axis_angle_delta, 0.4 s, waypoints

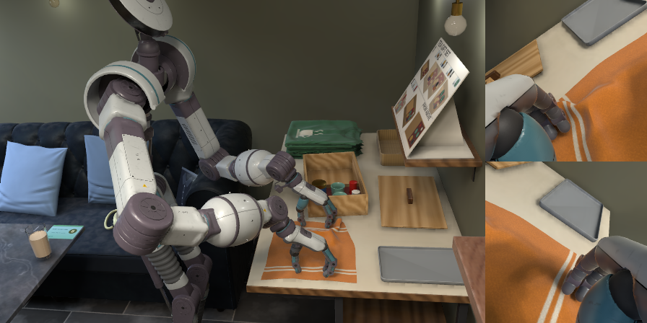R 574 -274 20, 1 -1 -100, 100 0 1, 66, tips 20 15 153, 30 100 155, 5 102 154. L 570 -11 20, 0 -1 -100, -100 0 0, 66, tips 21 -15 153, 30 -101 155, 6 -102 154. Base. Camera 677 -1515 1025, -21 87 -44, 98 18 -9

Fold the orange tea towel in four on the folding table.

right position: 0.0 -0.1 -0.8; rotation: 0.02 0.40 0.92 0.8; gripper: 2.7; thumb: 0.3 2.7 -0.3; index: 0.0 -1.7 -0.2; middle: 0.0 -1.1 -0.1
left position: 0.0 0.0 -0.8; rotation: -0.27 0.96 -0.02 0.5; gripper: 2.7; thumb: 0.2 -2.5 -0.2; index: 0.0 1.7 -0.2; middle: 0.0 1.3 -0.1
base: 0.0 0.0 0.0
